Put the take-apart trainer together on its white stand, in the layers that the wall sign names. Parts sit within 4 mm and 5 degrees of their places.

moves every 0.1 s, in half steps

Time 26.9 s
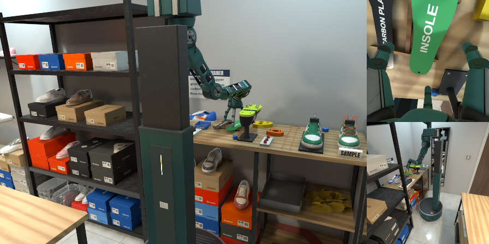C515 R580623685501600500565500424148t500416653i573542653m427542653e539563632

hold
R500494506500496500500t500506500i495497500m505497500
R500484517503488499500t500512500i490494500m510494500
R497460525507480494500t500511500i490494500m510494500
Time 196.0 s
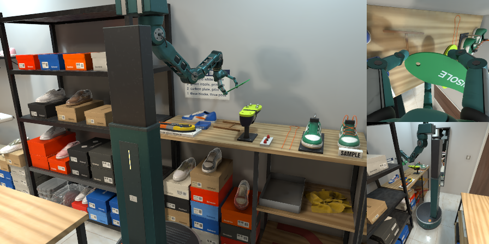C515 R572577709551584482544456422094t500446653i548528653m451528653e507546663

R458538486476446484500i489498500m511497500
R458536486476446484500i489498499m511497499
R457534484475446486500i489498499m511497499
R457534484477446487500i489498499m511497499
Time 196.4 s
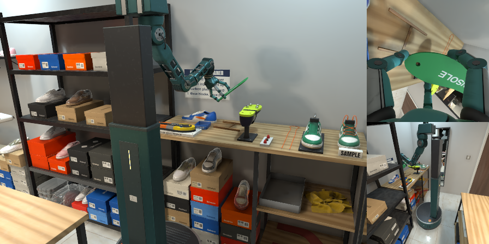C515 R563585706566575492564439455094t500446653i548528653m451528652e496557657

R457534484477446487500i490498500m510497500
R457532484476444489500i490498500m510497500
R458530482476444489500i490498500m511497500
R458530482476444489500i489498500m512497500
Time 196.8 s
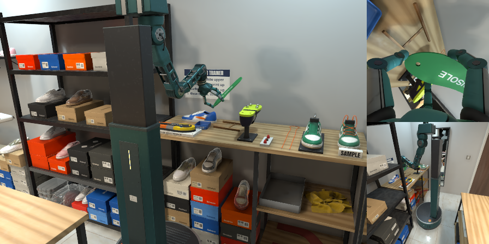C515 R554592703572569510569428495094t500446653i548528653m451528652e486564649

R458530482478444490500i489498500m512497500
R458528482478446491500i489498500m511497500
R458526482476446491500i489498500m511497500
R456524481476444491500i489498499m511497500
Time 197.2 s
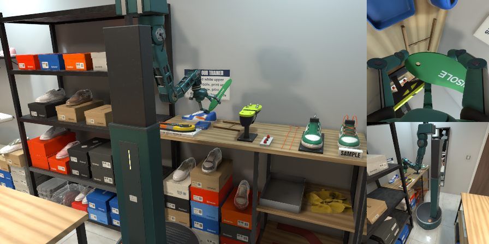C515 R544598699569567528557426535094t500446653i548528653m451528653e477569640

R457524479475444493500i489498499m511497500
R457522479474444494500i489498499m511497499
R457520479474444494500i490499500m511497500
R457518479474446496500i490499500m511497500
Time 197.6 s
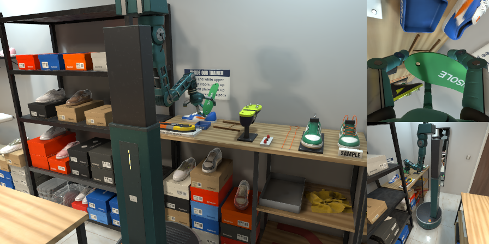C515 R534603695557570542531434568094t500446653i548528653m451528653e471571632

R457516479472446496500i490499500m511497500
R457516479471446497500i489498499m511497499
R458516480471446497500i489498499m511497499
R460514481470446499500i489498499m511497499
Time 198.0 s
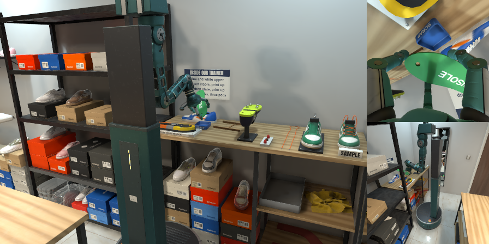C515 R525607691540579546497451587094t500446653i548528653m451528652e467572627

R460514481470446499500i490499500m510497500
R460514482470446501500i490499499m510497500
R460514482469448503500i490498499m511497500
R459512484469448503500i489498500m512497500
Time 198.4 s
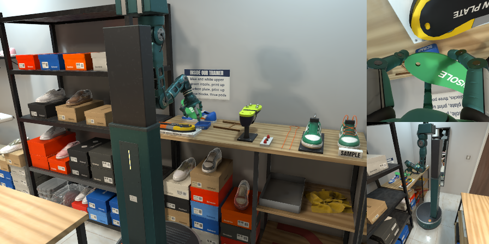C515 R515610686522589539462471588094t500446653i548528652m451528652e465573624

R461512485469448503500i489498500m511497500
R463512486467448502500i489498500m511497500
R465512486466448504500i489498500m511497500
R466512487468448505500i489498500m511497500
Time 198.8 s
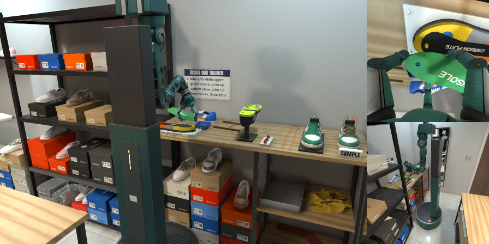C515 R506613683507597521430490571094t500446653i548528653m451528653e464573625

R471516487470452506500i489498500m511497500
R475518488473458505500i489498500m511497500
R482520491480470503500i489498500m511497500
R490522494489484502500i489498499m511497499
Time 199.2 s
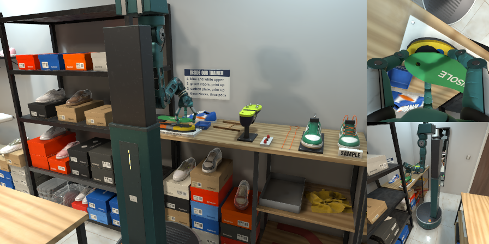C515 R501617680500600502412499547094t500446653i548528653m451528653e464573626

R497514497496494500500i489498499m511497499
Ri489498499m511497499
Ri490499499m510498500
Ri490499499m510498500
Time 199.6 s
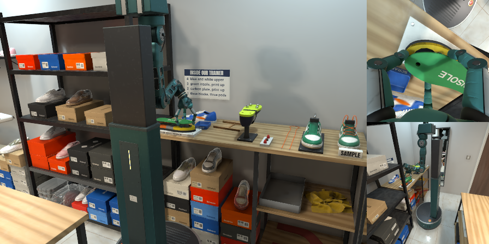C515 R500619679500600500410500544094t500446653i548528652m451528652e464573625

Ri490498499m511497500
R502506501i490498500m512497500
R504512501i490498500m511497500
R504512500i490498500m511497500
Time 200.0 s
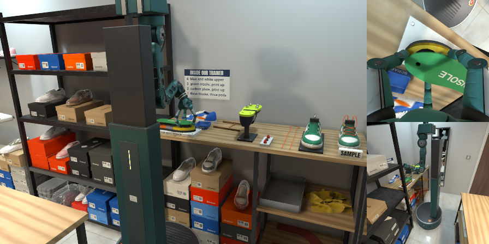C515 R501621679500600500410500544094t500446653i548528652m451528653e464573625

R503508499i489498500m511497500
R501508498i489498500m511497500
R500506500i489498500m511497500
R500506500i489498500m511497500
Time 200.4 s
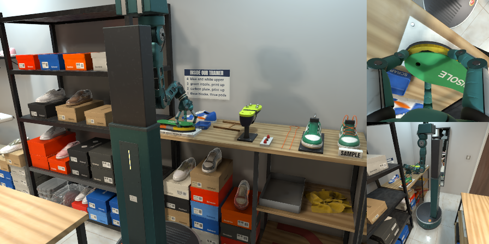C515 R501622679500600500410500544094t500446653i548528653m451528653e464573625

R500506500i489498500m511497500
R500504500i489498500m511497500
Ri490499500m510498500
Ri490499500m511497500
Ri490499500m511497500
Rt500502500i492499500m509498500
Rt500501500i497500500m503499500
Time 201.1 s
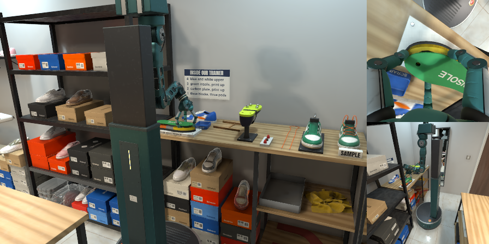C515 R501623679500600500410500544094t500446653i548528653m451528653e464573625

R500502500501500498500t500499500i501500500m499500500
Ri501501500
Rt500498500i502501500m499501500
Rt500497500i503501500m498501500
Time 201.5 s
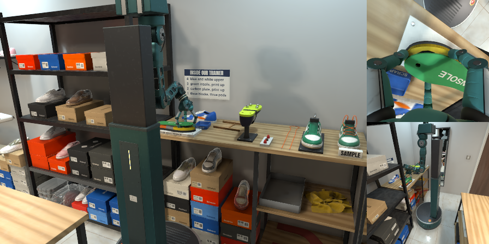C515 R501623679500600500410500544097t500445653i549528652m449530653e464573625

Rt500493500i505503500m496502500
Ri506504500m496502500
Ri507504500m498501500
Rm501500500
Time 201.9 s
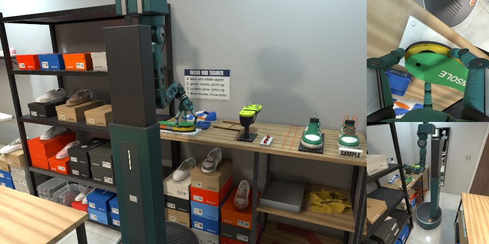C515 R501623679500600500410500544108t500438653i554531652m445532653e464573625

Ri503502500
R500494500i499499500
R500486500
R500484500
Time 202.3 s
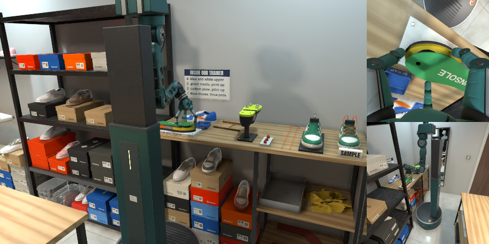C515 R501621679500600500410500544108t500438653i554531652m446531653e464573625

R500484500
hold
R500496500
hold
hold
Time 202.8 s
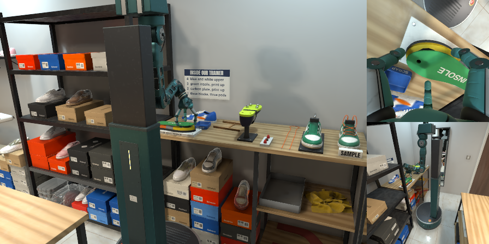C515 R501619679500600500410500544107t500438653i554531652m446531653e464573625

R501506503
R501510503
R500510500
R500510500
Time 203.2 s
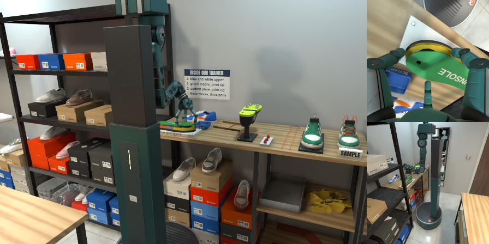C515 R501621679500600500410500544107t500438653i554531652m446531653e464573625

R499506497
R498502495
R498500495
R497500497
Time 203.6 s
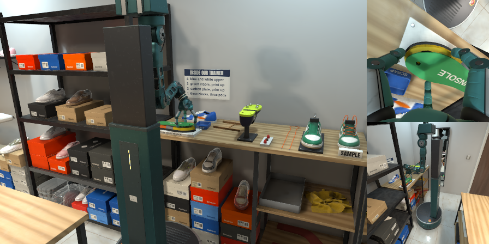C515 R501622679500600500410500544107t500438653i554531652m446531653e464573624

R499500497
R499500497
R499500497
R499500497
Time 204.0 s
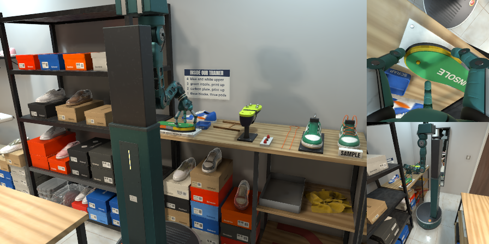C515 R501622678500600500410500544107t500438653i554531652m446531653e464573624

R499500497
hold
hold
hold
R501498503
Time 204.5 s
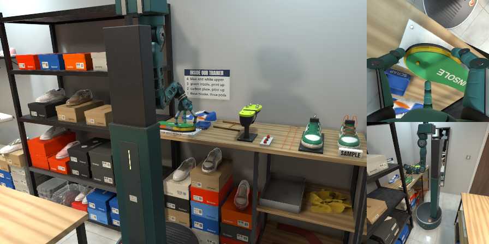C515 R500622678500600500410500544107t500438653i554531652m446531653e463573623

hold
R501498503
hold
hold
hold
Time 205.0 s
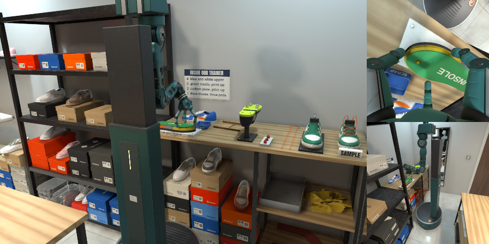C515 R501622678500600500410500544107t500438653i554531652m446531653e464573624

R500496500t500501500i498499500m501499500
R500490500t500505500i493496500m506496500
R501474503501500498500t500501500i499499500m501500500
R505456508506500496500t500504500i495497500m505497500
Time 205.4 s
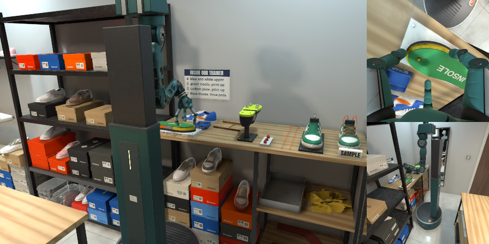C515 R501617679501600501410501544101t500441653i550529652m449529653e464573624

R520444527522500487500t500499500i502501500m498501500
R532438546537500476500
R539438560543502471500
R543442566543502471500
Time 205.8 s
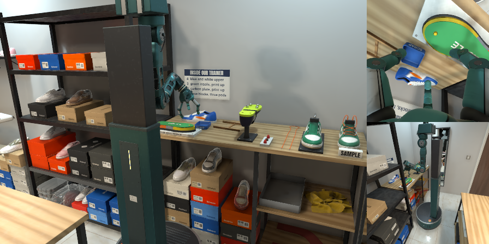C515 R507606688516596524411504545102t500441653i551530652m448530653e463573623

R546448569539502476500
R548450572531502480500
R549450574522500487500
R549450574514500490500
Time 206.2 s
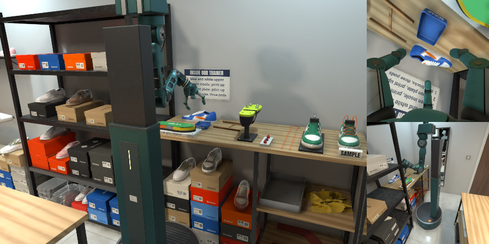C515 R519592706530584546412506547103t500440653i552530652m448530653e466572629

R551450575504502495500
R551450575495500502500
R552450576484500509500
R552448578475500514500
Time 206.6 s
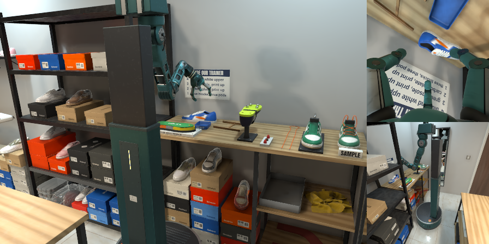C515 R531582723528588540412506547103t500440653i552530652m448530653e475566651

R552446578467498519500
R549444572463496524500
R543448561465496523500
R536454550469496520500
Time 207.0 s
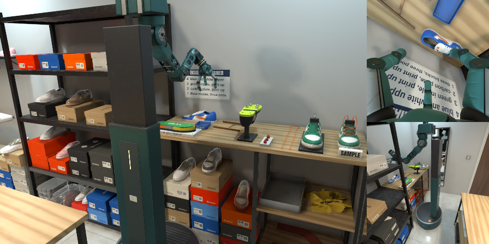C515 R541571737511598515410503544103t500440653i552530652m448530653e490543678

R528462539472496517500
R523468530477494515500
R516476521486496510500
R510486512493498506500
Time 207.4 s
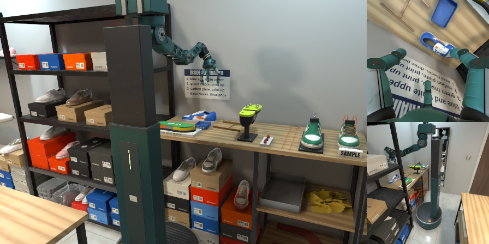C515 R545565742501600501409500541103t500440653i552530652m448530653e498519691

R504496506
hold
hold
hold
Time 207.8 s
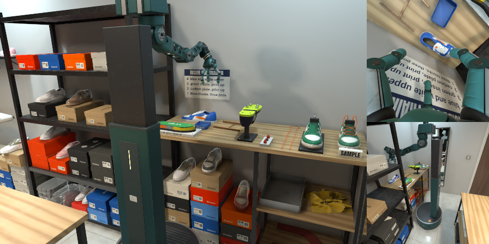C515 R545564743500600500408500540103t500440653i552530652m448530653e499516692

hold
R498500499
hold
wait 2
R500502500
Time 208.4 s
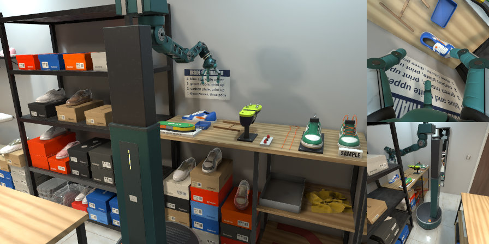C515 R545564743500600500408500540103t500440653i552530652m448530653e499517692

R500510500e499506502
R500520500e499518502
R500530500e499530502
R500538500e500536500
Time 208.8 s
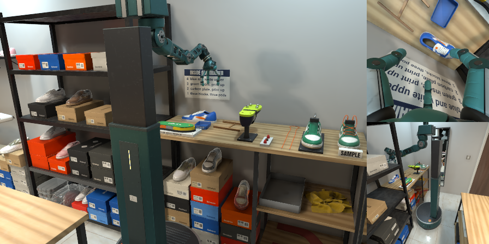C515 R545569743500600500408500540103t500440653i552530652m448530653e499520692

R500544500e500536500
R500540500e500534500
R500534500e499534502
R500532500e499534502
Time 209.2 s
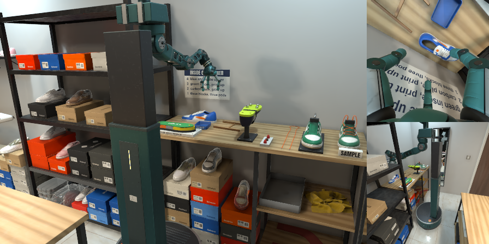C515 R545577743500600500409500540103t500440653i552530652m448530653e499528691

R500532500e499534502
R500534500e500534500
R500534500e500534500
R500534500e500534500
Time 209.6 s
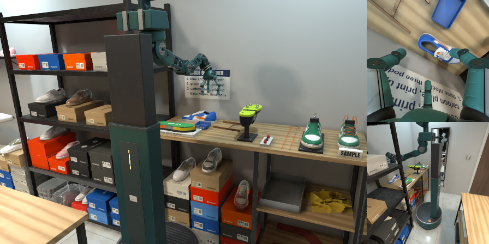C515 R545585743500600500408500540103t500440653i552530652m448530653e499536691

R500532500e501532503
R500532500e499532502
R500532500e499534502
R500534500e500536500
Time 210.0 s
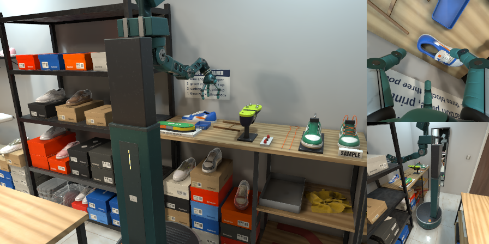C515 R545592743500600500408500540103t500440653i552530652m448530653e499543691

R500534500e500536500
R500536500e500536500
R500538500e500536500
R500538500e500536500
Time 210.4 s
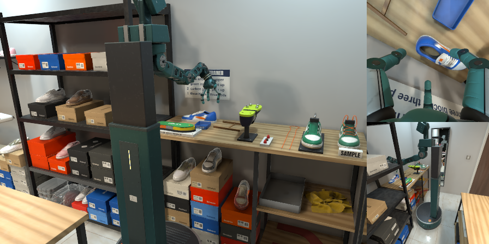C515 R545600743500600500408500540103t500440653i552530652m448530653e499551691

R500536500e500536500
R500534500e500536500
R500534500e500536500
R500536500e500536500
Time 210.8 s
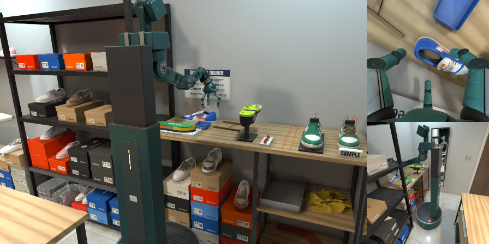C515 R545608743500600500408500540103t500440653i552530652m448530653e499559691

R500534500e500534500
R501532498e500534500
R500530500e500532500
R500532500e499534502
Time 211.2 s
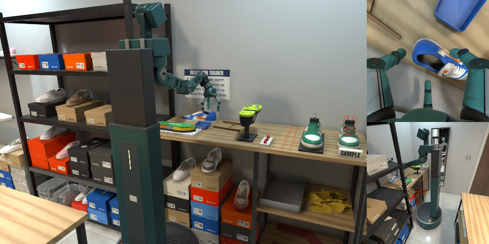C515 R545616743500600500408500540103t500440653i552530652m448530653e499566691

R500538500e499536502
R500536500e500536500
R500534500e499534502
R500528500e499534502
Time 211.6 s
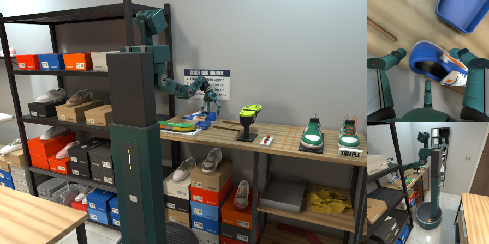C515 R545623743500600500408500540103t500440653i552530652m448530653e499574691

R500522500e501530503
R500512500e501518503
hold
hold
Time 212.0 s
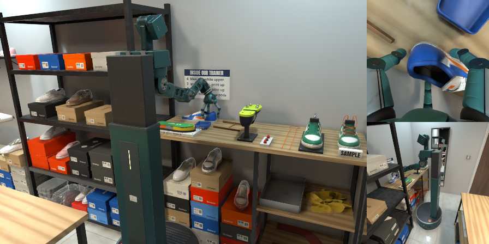C515 R545626743500600500408500540103t500440653i552530652m448530653e499578692

hold
hold
R500510500498500499500
R502520501
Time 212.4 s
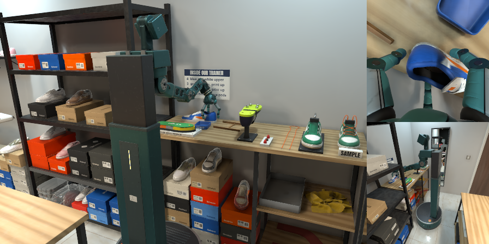C515 R545627743500600500409500540103t500440653i552530652m448530653e499578692

R502530501
R503536499
R501530498
R500518500
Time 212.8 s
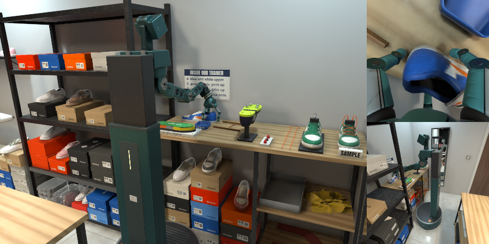C515 R545634743500600499408500540103t500440653i552530652m448530653e499579691

R499510502
hold
hold
Rt500503500i498499500m502499500
Rt500509500i493496500m507496500
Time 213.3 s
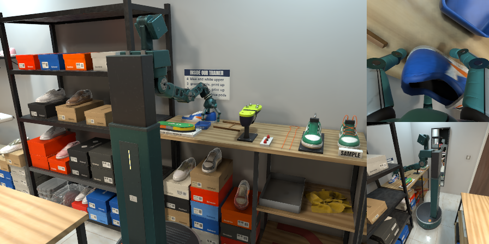C515 R545635743500600500408500540101t500442653i551529652m449530653e499579691

Rt500512500i490494500m510494500
Rt500498500i499499500m501499500
Rt500500499i495497500m505497500
Rt500507499i487492499m513492499
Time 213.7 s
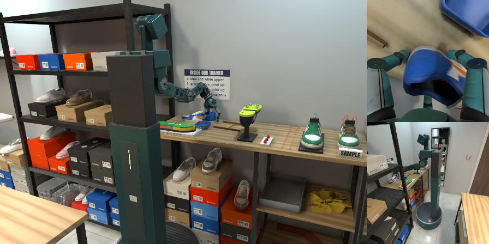C515 R545634743500600500408500540090t500447652i546526652m453527652e499579691

Rt500515498i479488497m521488497
hold
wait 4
R501500498
R501492498e500490500
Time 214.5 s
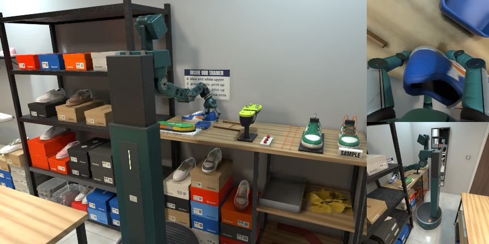C515 R545634743500600500408500540086t500450652i545526653m454526653e499579691

R500480500e502476501
R500466500500500500500e501464503
R498456499e502458501
R500446500e502452501
